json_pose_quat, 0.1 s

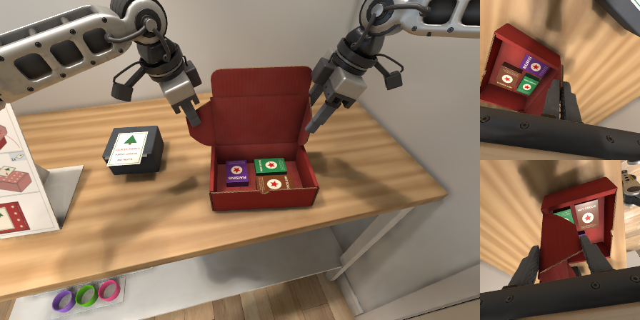R 503 -190 181, 7 33 -94, -99 12 -4, 61. L 523 57 177, 13 -21 -97, 93 35 5, 4. Base. Head -5 48. Camera 119 -7 485, 67 -6 -74, -9 -100 0
{"right": {"position": [0.503, -0.190, 0.181], "rotation": [0.139, -0.657, 0.734, 0.100], "gripper": 0.061}, "left": {"position": [0.523, 0.057, 0.177], "rotation": [0.116, 0.567, 0.814, -0.051], "gripper": 0.004}, "base": [0.000, 0.000, 0.000], "head": [-0.089, 0.839]}

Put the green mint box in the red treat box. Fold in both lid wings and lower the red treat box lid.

{"right": {"position": [0.503, -0.190, 0.182], "rotation": [0.139, -0.656, 0.735, 0.101], "gripper": 0.057}, "left": {"position": [0.521, 0.056, 0.177], "rotation": [0.120, 0.541, 0.831, -0.051], "gripper": 0.007}}
